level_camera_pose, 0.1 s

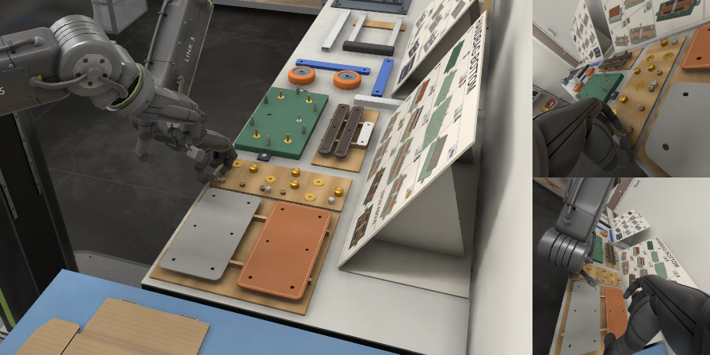R -133 457 657, 0 100 0, 81 0 59, 39, tips 12 4 96, 13 75 97, 5 37 63, -8 34 55, -18 33 50. L -102 654 855, 0 100 0, -70 0 -72, 7, tips 15 -25 90, 15 -53 91, 6 -36 61, -8 -34 55, -18 -33 49. Base. Camera 663, -1 61 79, 100 2 0
R467614414500600500581500559039t500500500i500500500m500500500r500500500l500500500 L475664464500600500430500428007t500500500i500500500m500500500r500500500l500500500 B500500500

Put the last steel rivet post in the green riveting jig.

L475665464500600500430500428008t500501501i500500501m500499501r500500501l500500501
